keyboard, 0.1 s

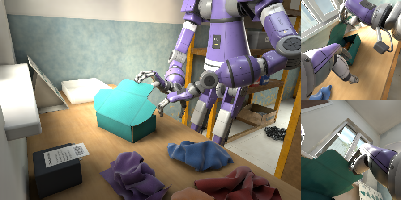R -45 216 851, -86 19 -47, -17 -98 -9, 0, tips 13 45 120, 21 55 124, 3 59 126, -13 58 122. L 100 335 788, -17 98 15, 98 17 -5, 69, tips 15 -5 124, 21 -89 126, 4 -88 125, -12 -90 122. Base. Camera 1155, 1 33 94, 100 -2 0

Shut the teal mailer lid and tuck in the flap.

R> d1 i1 l1 L> d6 r3 s5 k1 e1 l1 x2 thumb 0 -2 0 index 0 1 0 middle 0 3 0 ring 0 3 0
